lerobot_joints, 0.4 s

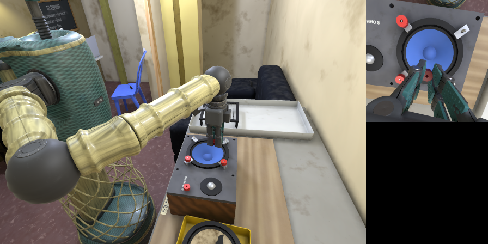R joints 94 36 89 100 -86 -92 -111, 750 -80 1069, -1 -1 -100, 8 100 -1, 15. Torso joints 707. Base. Camera 854 -664 1551, -30 78 -56, 95 31 -8
{"j1.pos": 94.4, "j2.pos": 35.7, "j3.pos": 89.2, "j4.pos": 100.1, "j5.pos": -85.8, "j6.pos": -91.9, "j7.pos": -111.1, "grip.pos": 14, "t1.pos": 707.4, "forward.pos": 0.0, "left.pos": 0.0, "turn_left.pos": 0.0}

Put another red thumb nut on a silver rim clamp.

{"j1.pos": 93.3, "j2.pos": 28.1, "j3.pos": 89.4, "j4.pos": 93.4, "j5.pos": -87.2, "j6.pos": -91.1, "j7.pos": -147.0, "grip.pos": 0, "t1.pos": 705.7, "forward.pos": 0.1, "left.pos": 0.0, "turn_left.pos": 0.0}
